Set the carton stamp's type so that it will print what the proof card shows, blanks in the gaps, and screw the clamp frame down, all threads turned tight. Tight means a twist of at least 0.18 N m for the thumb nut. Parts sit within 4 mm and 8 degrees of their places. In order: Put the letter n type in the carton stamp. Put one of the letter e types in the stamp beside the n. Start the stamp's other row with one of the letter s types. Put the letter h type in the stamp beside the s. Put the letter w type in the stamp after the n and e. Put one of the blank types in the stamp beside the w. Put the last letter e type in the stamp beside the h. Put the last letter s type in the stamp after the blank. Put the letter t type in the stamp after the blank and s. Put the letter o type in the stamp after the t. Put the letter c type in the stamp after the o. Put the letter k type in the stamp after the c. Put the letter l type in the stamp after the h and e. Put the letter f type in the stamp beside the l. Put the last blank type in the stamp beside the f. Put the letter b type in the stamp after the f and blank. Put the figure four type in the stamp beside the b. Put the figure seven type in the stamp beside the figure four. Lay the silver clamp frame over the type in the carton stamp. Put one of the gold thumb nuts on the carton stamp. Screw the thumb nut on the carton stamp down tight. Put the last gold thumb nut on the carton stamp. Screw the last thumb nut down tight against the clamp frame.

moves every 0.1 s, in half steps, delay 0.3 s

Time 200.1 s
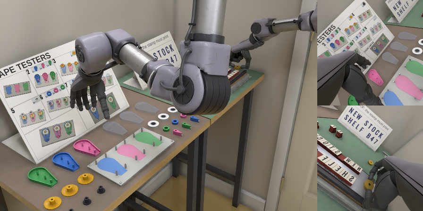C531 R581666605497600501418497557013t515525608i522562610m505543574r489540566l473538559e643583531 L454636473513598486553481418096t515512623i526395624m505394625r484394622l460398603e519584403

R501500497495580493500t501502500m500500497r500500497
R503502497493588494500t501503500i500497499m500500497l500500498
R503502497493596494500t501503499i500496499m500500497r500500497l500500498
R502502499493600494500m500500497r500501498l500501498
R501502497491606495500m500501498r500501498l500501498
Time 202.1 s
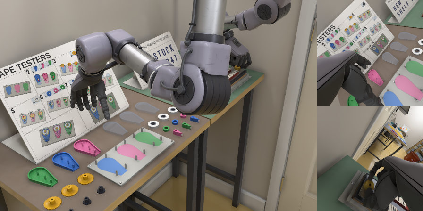C531 R581666603498600502579503439011t515528607i522563610m505545563r488543556l472540551e593586550 L455636473513598486553481418096t515512623i526395624m505394625r484394622l460398603e519584403

Rt500501500i500499500
R498502496498488501500t500499500i500501500
R501500497500448506500
R501500497502410510500t500499500i500501500
R504502498500394511500t500498500i500501500
R503500503499394509500t500496500i501504500
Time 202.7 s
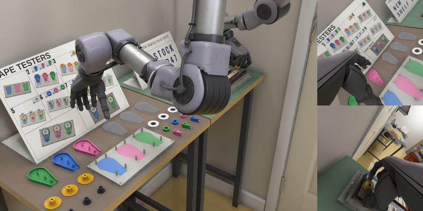C531 R581666603497600501584503445012t516527608i522563610m505545563r488543556l472540551e593586549 L455636473513598486553481418096t515512623i526395624m505394625r484394622l460398603e519584403

R502500506500394506500i501506499m500499504r500498504l500499503
R503500501500396504500t500498501m500498507r500497506l500498505
R501500502501396502500i500502500m500498508r500497507l501498505
R502500506503394501500m500500506r500499505l500499504
R502500506504394500500m500500504r500500504l500500503
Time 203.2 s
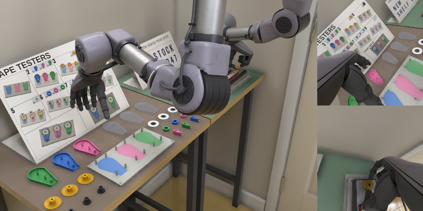C531 R582666603491599493592511539018t515523608i523569609m505545565r488542558l473539553e603592531 L455636473513598486553481418096t515512623i526395624m505394625r484394622l460398603e519584403

R502498504507394501500
R499498503508394503500
R499498503508394503500l500500501
R500498504510396504500
R497498503510404509500
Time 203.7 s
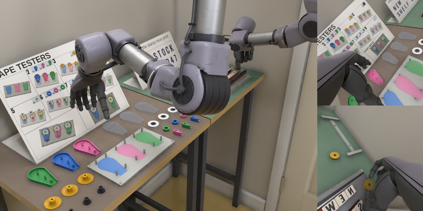C531 R582666603500600491517509598019t515523608i523570610m505543574r489540566l473538559e621591520 L454636473513598486553481418096t515512623i526395624m505394625r484394622l460398603e519584403

R499498503508410510500
R500498504506416510500
R499498503506434508500
R496498502502468506500
R498498501
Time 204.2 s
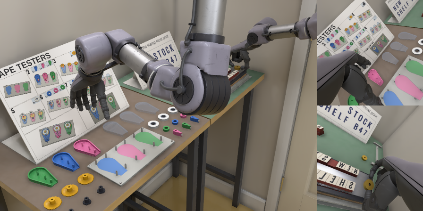C531 R582666604500600500432500573018t515523608i523570610m505543574r489540566l473538560e638586524 L455636473513598486553481418096t515512623i526395624m505394625r484394622l460398603e519584403

R500498500498498501500
hold
hold
R498502501t500503500i500497500
R498504501t500505500i499495500
